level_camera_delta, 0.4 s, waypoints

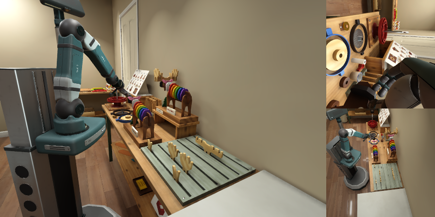R -252 231 1192, 65 66 37, -46 -5 89, 15, tips 15 31 125, 24 62 126, 6 62 125. Base. Camera 1254, 1 26 97, 100 -3 0

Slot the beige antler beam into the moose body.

R520473507498505503508t500496500i500504500m500505500 B500500500
